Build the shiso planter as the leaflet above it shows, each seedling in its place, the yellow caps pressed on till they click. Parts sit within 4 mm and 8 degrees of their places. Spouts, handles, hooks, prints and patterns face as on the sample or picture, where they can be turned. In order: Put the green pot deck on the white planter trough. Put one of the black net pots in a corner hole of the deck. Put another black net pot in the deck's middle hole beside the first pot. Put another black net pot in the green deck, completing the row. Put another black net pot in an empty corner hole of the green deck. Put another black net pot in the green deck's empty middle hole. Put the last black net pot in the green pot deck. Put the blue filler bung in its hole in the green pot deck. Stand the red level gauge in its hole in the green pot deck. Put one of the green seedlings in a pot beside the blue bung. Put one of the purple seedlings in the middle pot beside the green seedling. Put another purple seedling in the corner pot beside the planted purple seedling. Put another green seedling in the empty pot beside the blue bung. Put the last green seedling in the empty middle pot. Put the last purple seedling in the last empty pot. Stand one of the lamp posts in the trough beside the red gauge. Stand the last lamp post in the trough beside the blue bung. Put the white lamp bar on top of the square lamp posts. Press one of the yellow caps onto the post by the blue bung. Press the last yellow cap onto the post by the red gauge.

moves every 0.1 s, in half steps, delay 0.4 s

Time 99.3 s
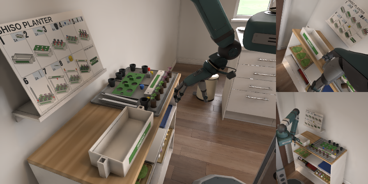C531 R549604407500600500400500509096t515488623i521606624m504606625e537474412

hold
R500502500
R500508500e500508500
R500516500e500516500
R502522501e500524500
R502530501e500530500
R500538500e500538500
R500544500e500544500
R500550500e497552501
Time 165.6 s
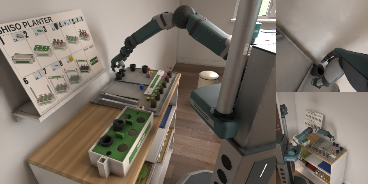C531 R461624532508599515410501543040t515509624i515584625m506544574e547534466

R499500502
hold
hold
hold
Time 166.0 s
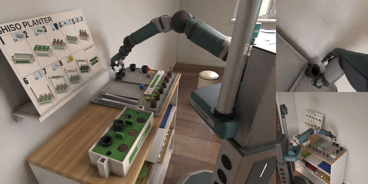C531 R459624538508598516410500544040t515509624i515584625m506544574e546538468

R500508500
R500516500
R502524501
R502526501t500505500i500495500
R500520500t500504500i500496500
R500514500t500504500i500496500
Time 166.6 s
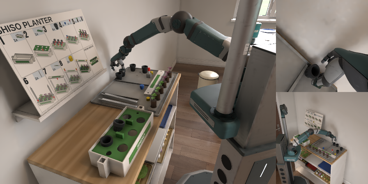C531 R459625538508598516410500544040t515509624i515584625m506544574e546539469

Rt500502500i500497500
Rt500506500i500493500m500500498
Rt500501500i500498500m499500500
Rt500505500i500495500m500500499
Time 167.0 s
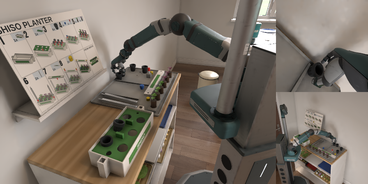C531 R459630538508598516410500544035t515512624i515581625m506544574e545541469

Rt501500500i500499500m500500501
Rt500504500i500495500
Rt501508499i501492499m500500497
Rt500510499i501490499
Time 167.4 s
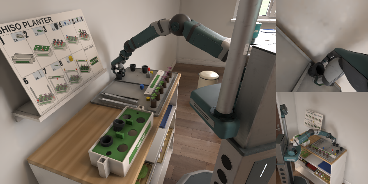C531 R459631538508598516410500544029t515516624i515576625m506544573e545541470

hold
Rt501512498i501489498m500500497
Rt501512498m500500497
Rm500500497
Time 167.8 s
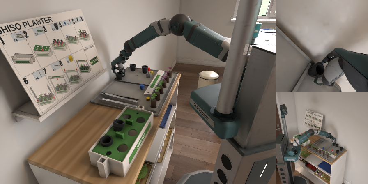C531 R459631538508598516410500544027t515517624i516574625m506544572e545541470

Rm500500497
R500498500
R501490498m500500497
R503480492
